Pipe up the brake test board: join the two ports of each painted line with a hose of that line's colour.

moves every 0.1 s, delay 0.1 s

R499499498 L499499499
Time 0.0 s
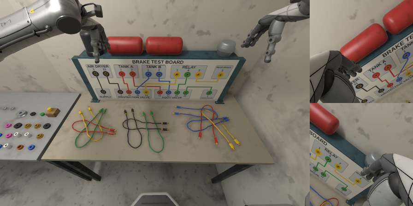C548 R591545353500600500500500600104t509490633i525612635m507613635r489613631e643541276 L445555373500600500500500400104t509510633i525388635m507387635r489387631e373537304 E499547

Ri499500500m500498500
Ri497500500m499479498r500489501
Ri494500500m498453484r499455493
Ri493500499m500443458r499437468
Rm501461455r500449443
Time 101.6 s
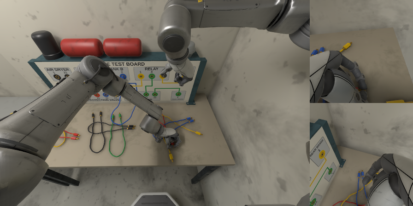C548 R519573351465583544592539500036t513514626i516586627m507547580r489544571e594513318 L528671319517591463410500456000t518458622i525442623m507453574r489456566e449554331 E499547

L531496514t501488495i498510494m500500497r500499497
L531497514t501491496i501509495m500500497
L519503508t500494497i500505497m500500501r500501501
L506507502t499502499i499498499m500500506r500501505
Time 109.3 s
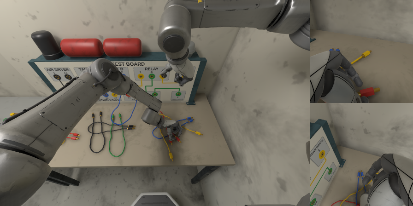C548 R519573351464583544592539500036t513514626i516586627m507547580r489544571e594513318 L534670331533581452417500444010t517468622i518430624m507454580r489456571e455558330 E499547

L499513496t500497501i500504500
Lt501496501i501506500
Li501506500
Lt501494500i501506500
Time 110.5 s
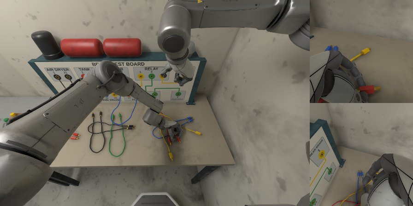C548 R519573351464583544592539500036t513514626i516586627m507547580r489544571e593513318 L535673331532581451417499444000t518460622i522436624m507453576r489456568e457559329 E499547

L497493498t502479491m500500497r500500497
L498486499t502479491m500500497r500499497
L499479499t502481491i503520489m500500497r500499497
L500476498t501486494i502514493m500500497r500499497
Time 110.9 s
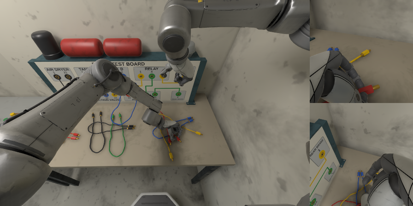C548 R519573351464583544592539500036t513514626i516586627m507547580r489544571e594513317 L534670331533581452417500444000t518461623i519437624m507453572r489456564e454557330 E499547

L499479498t501490496i501511495m500500497r500499498
L499489499t501488496m500499498
Lt501489496m500499498r500498499
Lt501489496m500498499
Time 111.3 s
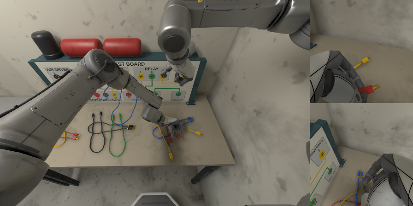C548 R519573351464583544592539500036t513514626i516586627m507547580r489544571e594513318 L534662331533581452418500443000t518461623i519437624m507453569r489455561e453550331 E499547

Lt501489496
hold
L499497499t501487495i502512494
L498488499t502484493i503515492
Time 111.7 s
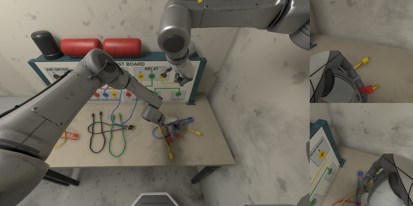C548 R519573351464583544592539500036t513514626i516586627m507547580r489544571e594513317 L534663331533581452417500444001t518461623i519437624m507451568r489453560e453551330 E499547

L497478500500498500500t502484493i503516492
L495473502498492502500t502484493
L493473503495485504500t502482492i503517490
L491475504494482505500t502479490i504520488
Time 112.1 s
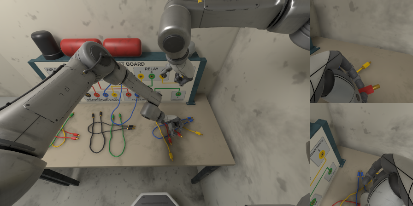C548 R519573351464583544592540500036t513514626i516586627m507547580r489544571e594513318 L533654332535581453422497438001t518461623i519438624m507451568r489453560e448542331 E499547

L489477505493481505500t503476488i505523486
L487478506493482505500t503473486i505525484
L487479507493482504500t504470484i506528481
L486481508493482503500t504467481i507530478
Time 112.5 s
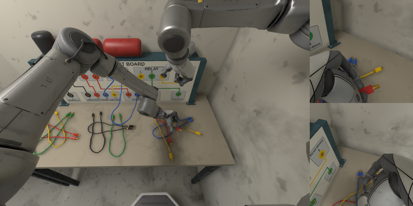C548 R519573351464583544592539500036t513514626i516586627m507547580r489544571e594513318 L530646335540580455439486422000t518461623i519438624m507451568r489453560e441536331 E499547

L484482509493481502500t504467481
L482483509492481502500t504467481
L481483509492482502500t504468481
L481484510492482501500t504468481
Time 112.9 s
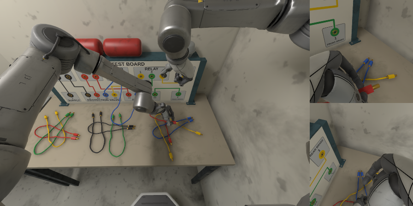C548 R519573351464583544592539500036t513514626i516586627m507547580r489544571e594513318 L524638339549577459463476410000t518460623i519438624m507451568r489453560e428534330 E499547

L481485511493482500500t504468481
L479486511492482500500t504468481
L479486512492481499500t504468481
L478487512492481499500t504468481
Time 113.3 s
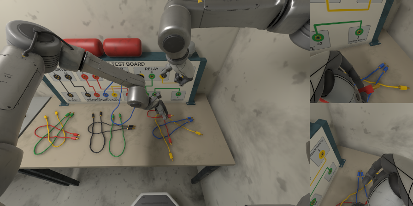C548 R519573351464583544592539500036t513514626i516586627m507547580r489544571e594513318 L516632345558573465488465407000t518460623i519438624m507451568r489453560e418532328 E499547

L478488511492482498500t504468481
L479487512493482498500t504468481
L478488513493482497500t504468481
L478488513493481496500t504468481
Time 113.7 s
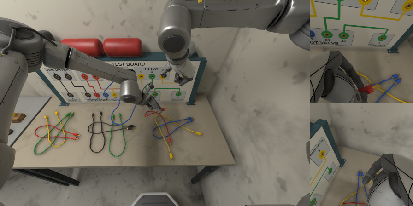C548 R519573351464583544592539500036t513514626i516586627m507547580r489544571e594513318 L507626352570567475514453413000t518460623i519438624m507451568r489453560e407529324 E499547

L479488512494482496500t504468481
L479488512494482496500t504468481
L479488512494482495500t504468481
L480488512494481494500t504468481
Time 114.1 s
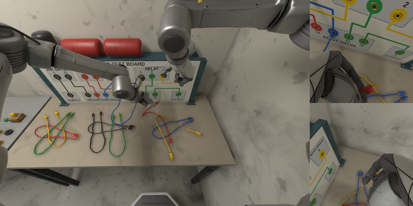C548 R519573351464583544592539500036t513514626i516586627m507547580r489544571e594513318 L498621359578561489533444424000t518460623i519438624m507451568r489453560e398529320 E499547

L481488511495481494500t504468481
L482488510496481494500t504468481e489496493
L483487509496482494500t504468481e489497493
L484486508496482493500t504468481
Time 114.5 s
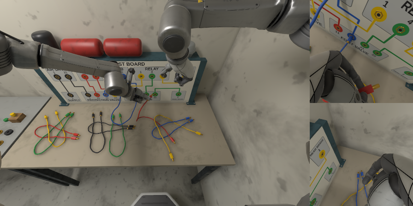C548 R519573351465583544592539500036t513514626i516586627m507547580r489544571e594513318 L491616364584554505545436437000t518460623i519438624m507451568r489453560e394528317 E499547

L484486508497481493500t504468481
L486486507498481493500t504468481
L488486506498482493500t504468481
L490485505499482492500t504468481
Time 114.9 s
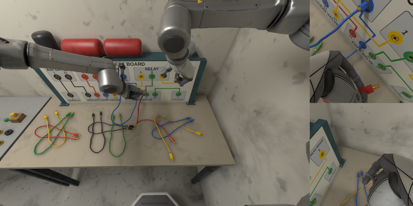C548 R519573351465583544592539500036t513514626i516586627m507547580r489544571e594513318 L485610369585546525553429453000t518460623i519438624m507451568r489453560e388528314 E499547

L492483504500481492500t504468481
L493482502500481492500t504468481e498500498
L495482501500482493500t504468481
L497480501500488495500t504468481
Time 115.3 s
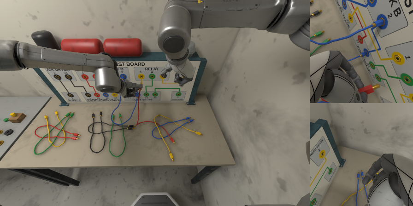C548 R519573351465583544592539500036t513514626i516586627m507547580r489544571e594513318 L480604372580537546554422469000t518460623i519438624m507451568r489453560e385528312 E499547

L499480500500494498500t504468481
L500485500t504468481
Lt504468481
Lt504468481
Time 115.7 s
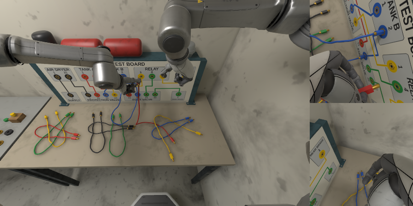C548 R519573351465583544592539500036t513514626i516586627m507547580r489544571e594513318 L479596374576534556554420475000t518460623i519438624m507451568r489453560e384526311 E499547

Lt504468481
Lt504468481
Lt504468481
Lt504468481
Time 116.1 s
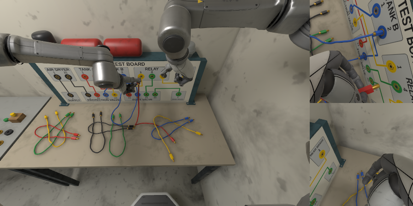C548 R519573351465583544592539500036t513514626i516586627m507547580r489544571e594513318 L479596374576534555554420475000t518460623i519438624m507451568r489453560e384526310 E499547

L501499498t504468481
Lt504468481
Lt504468481
Lt504468481
Lt504468481
Lt504468481
Lt504468481
R501499497501499500500t501503497i500497496 Lt504468481
R503500494503496501500t502507496i501493496 Lt504468481
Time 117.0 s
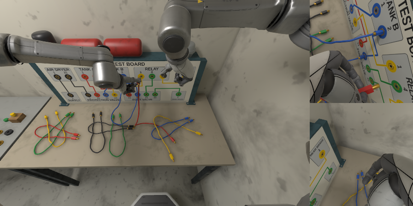C548 R519573351465583544592539500036t513515626i516586627m507547580r489544571e594513318 L479596373576534555554420475000t518460623i519438624m507451568r489453560e384526310 E499547

R502507491505493502500t502509497i501491497 Lt504468481
R499517490508489503500t501509499i501490500 Lt504468481
R492529491510486504500t501506500i500495500 Lt504468481
R485538492510485505500t501504500i501495500 L501500499t504468481
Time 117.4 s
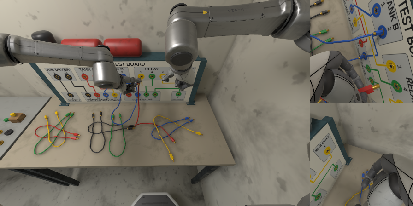C548 R518578348457577546590541515020t515525622i517575624m507547580r489544571e597515317 L479596373576534555554420475000t518460623i519438624m507451568r489453560e384526311 E499547

R480545493509485506500t501504500i501496500 Lt504468481
R477548495509486506500t501504500 Lt504468481
R475548497508487506500t500501500 Lt503468481
R474548499507488506500t500504499i500495498m500500499r500500499e489538511 Lt503468481
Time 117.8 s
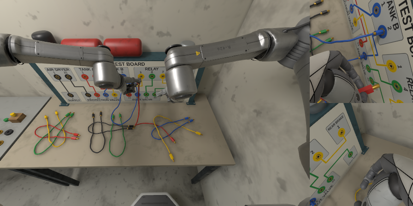C548 R508599347440566545580545541013t516530622i518571624m507547580r489544571e596531322 L479596373576534555554420475000t518460623i519438624m507451568r489453560e384526311 E499547

R473547501507488507500t500501500i500499500m499500500r500499500e488538509 Lt503468481
R472546503507487507500t500501500i499501500m500500501e490541507 Lt503468481
R471544507507487508500i500502501m500500501r500500501e493543504 Lt503468481e501501501
R470543511507487508500e493542502 Lt503468481
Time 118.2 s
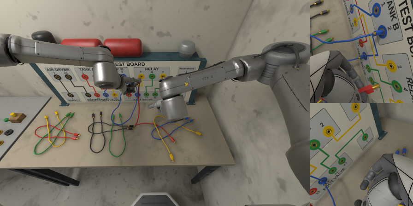C548 R495617349426555539566547559011t516531622i518570623m507547580r489543571e591547325 L479596373576534555554420475000t518460623i519438624m507451568r489453560e384526311 E499547

R473535512506489507500 Lt503468481
R479524511503492505500 Lt503468481
R487513508 Lt503468481
R494504504501499501500 Lt503468481
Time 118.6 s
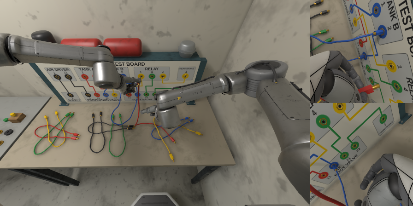C548 R486628353418548532555548568011t516531622i518570624m507547580r489544572e589557325 L479596373576534555554420475000t518460623i519438624m507451568r489453560e384526310 E499547

Lt503468481
Lt503468481
Lt503468481
Lt503468481
Lt503468481
R502499500 Lt503468481
Lt503468481
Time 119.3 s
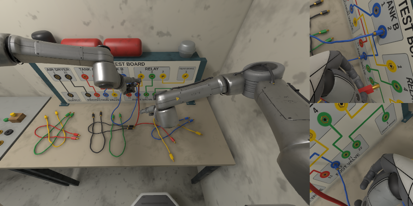C548 R485629353418547532555548569011t516531622i518570624m507547580r489544572e588558325 L479596373576534555554420475000t518460623i519438624m507451568r489453560e384526311 E499547

Lt503468481
Lt503468481
Lt503468481
R500500497 Lt503468481
R495500487 Lt503468481
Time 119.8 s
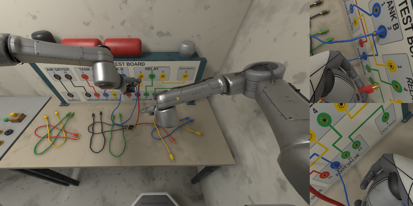C548 R485629353418548532555548569011t516531622i518570624m507547580r489544572e588558325 L479596373576534555554420475000t518460623i519438624m507451568r489453560e384526311 E499547

R488499479 Lt503468481
R479498491 Lt503468481
R474499509t500501500i500498500 Lt503468481
R475500517t501505500i500495500 Lt503468481
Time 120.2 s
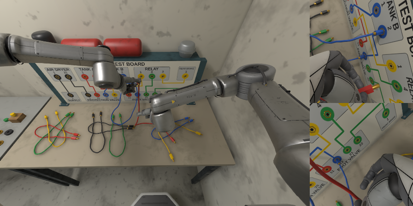C548 R479628350418547532555548569011t516531622i518570624m507547580r489544572e584560326 L479596373576534555554420475000t518460623i519438624m507451568r489453560e384526311 E499547

R482500514i500495500e481498504 Lt503467481
R491499508t501505500i501495500 Lt503467481
R498500502t501505500i501495500 Lt503468481
R501503498i501495500 Lt503468481
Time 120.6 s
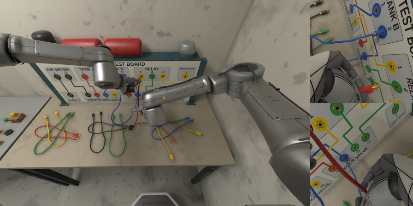C548 R473629355418548532555548568002t517537622i519564624m507547580r489544572e576560328 L480597373576534555554420475000t518460623i519438624m507451568r489453560e384526310 E499547

R502505498t501505500i500495500 L501497498t503468481
R502510499t501505500i500495500 L501487496t503467481
R502516500i500495499 L501475494501499500500t503467481
R502524499t501504500i501495499 L502460489506498503500t503468481
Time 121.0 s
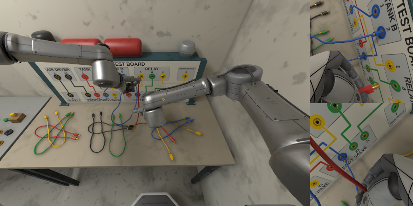C548 R473634355418548532555548569000t518543622i519558624m507547580r489544572e576564327 L479592372576534556554420475000t518460623i519438624m507451568r489453560e383523309 E499547

R502529499t501504500i501495499 L502449486511497506500t503468481e505471493
R503531498t501505500i501495499 L503443483514495508500t503468481e509467494
R503530499t501506500 L503442483515495508500t503467481e511467494
R503525499t500502499i500498498 L503443483516495508500t503467481e512469494
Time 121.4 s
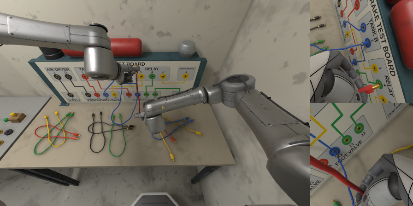C548 R473646356418547532555548569000t519544624i520557625m507547580r489544572e575573326 L479570367569529566563431465000t518460623i519438624m507451568r489453560e385510306 E499547

R502518499t501506497i501494496m500500499r500500498 L502444483516495508500t503468481e513470493
R501510499t501509496i501491495m500500497r500500497 L502443482516495507500t503468481e515470492
Rt501510496i502490495m500500496r500500497 L502442482517494506500t503468481
Rt501510496i502490495r500500497 L502443482518494506500t503468481
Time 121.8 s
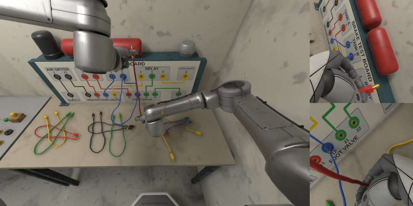C548 R474651356418548532555548569000t519545623i519556624m507547577r489544569e575576325 L479550361563521575571445456000t518460623i519437624m507451568r489453560e389500303 E499547

Rt501510496m500500497r500500497 L503444482518494506500t503468481
Rt501510496m500500497r500500497 L502444484519494506500t503468481e516472490
Rt501510496m500500497r500500497 L502444485519494505500t503468481e516473489
Rt501510496m500500497r500501497 L502445486519494504500t503468481e515476489
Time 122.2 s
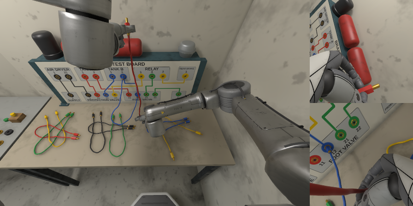C548 R474651356418548532555548569000t519545623i520556624m507547573r489544566e575576325 L479527355556506583578463450000t518460623i519438624m507451568r489453560e394489299 E499547

Rt501510496m500500497r500501497 L502446487519494504500t503468481e514479490
Rt501510496m500500497r500501497 L502447490520494503500t503468481e513482491
Rt501510496m500501498r500501498 L502450493519495502500t503468481e511484492
Rt501510496m500501498r500501498 L501459495513497501500t503468481
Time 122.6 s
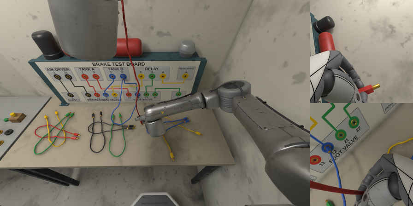C548 R474651356418547532555548569000t519545623i520556624m507547569r489545562e575576325 L479504351549485586584481449000t518460623i519438624m507451568r489453560e399479293 E499547

Rt501510496m500502499r500502499 L501469497506498501500t503468481
Rt501510496m500501499 L500483498502499500500t502469483i506528481
Rt501510496 Lt501474487i505524485m500500499r499500499
Rt501504499i501496498 L500499499501500500500t500479490i504519489m500500498r499499498
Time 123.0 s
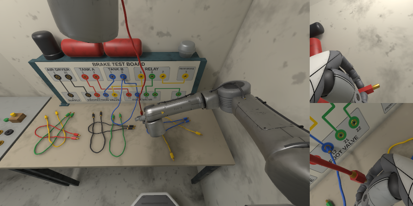C548 R474651356418547532555548569000t519545623i520556624m507549568r489547560e575576325 L479493351547479586585486449000t518460623i519438624m507451568r489453560e400475290 E499547

Rt500502499i500498499m500499504r500498503 Lt500484492i503515492r500500499
Ri500499499m500499506r500497505 Lt499484492
Rt500502498m500499507r500498506 Lt499484492m500500501r500500501
Ri501497498m500500505r500499505 Lt500484492i500515492
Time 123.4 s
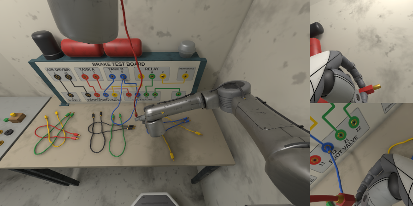C548 R474651356418547532555548569000t519545623i519557625m507547573r489544565e575576325 L479493351547478585585486449000t518461623i522438624m507451566r489453559e400475290 E499547

Rt501503499i501496498m500500502r500500502 Lt500483493
Rr500500499 Lt500483493
Rm500500499 Lt500483493
Rm500500498 Lt500483492
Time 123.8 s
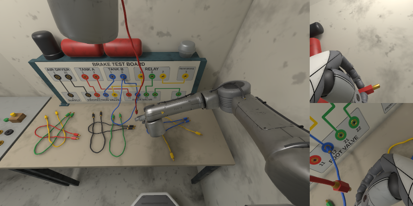C548 R474651356418547532555548569000t519545623i520557624m507547575r489544566e575576325 L479493351547478585585486449000t518461623i519438624m507451567r489453560e400475290 E499547

Lt500483492
Lt500483492
Ri501497498 Lt500483492
Lt500483492
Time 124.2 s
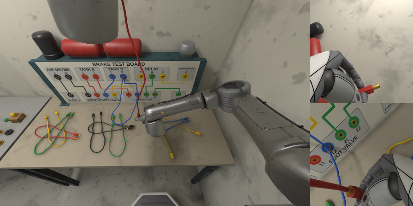C548 R474651356418547532555548569000t519545623i520557624m507547574r489544566e575576325 L479493351547478585585486449001t518461623i519438624m507451567r489453560e400475290 E499547

Rt500502498 Lt500483492
Ri500498498 Lt500483492
Lt500483492
Lt500483492
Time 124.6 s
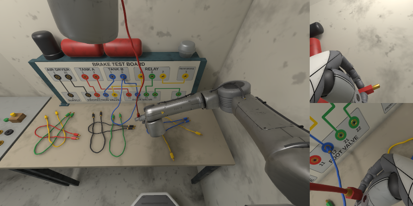C548 R474651356418547532555548569000t519544622i520557623m507547574r489544566e575576325 L479493351547478585585486449001t518461623i519438624m507451567r489453560e400475290 E499547

Lt500483492
Lt500483492
Lt500483492
Lt500483492
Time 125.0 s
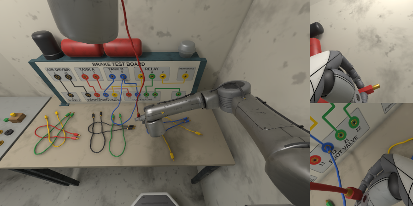C548 R474651356418547532555548569000t519544621i520557623m507547574r489544566e575576325 L479493351547478585585486449001t518461623i519438624m507451567r489453560e400475290 E499547

Lt500483492
Lt500483492
Lt500483492
Lt500483492
R506498495t500499500i500500499m500500501 Lt500483492
R514496489t499493501i499507501m500500502r500500502 Lt500483492
R526491482499504498500t498486501i498514501m499500506r500499505 Lt500483492
